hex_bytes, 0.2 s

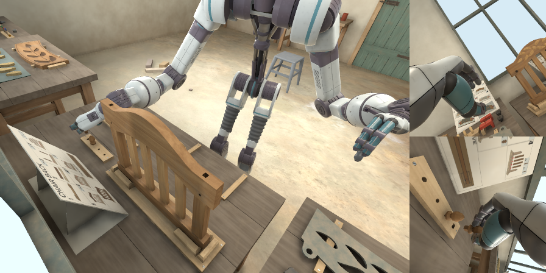R -513 665 810, -57 65 51, -67 0 -74, 18, tips 22 38 153, 34 75 155, 9 77 154. L 476 402 445, -59 63 -51, 50 77 39, 51, tips 21 -22 153, 33 -94 154, 9 -94 155. Base. Camera 1465, 5 65 76, 100 -7 0

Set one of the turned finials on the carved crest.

7507FB6F67AC81C7A8F99800800800800800800800800800800800800800800800931800800800800800800800800800800800800
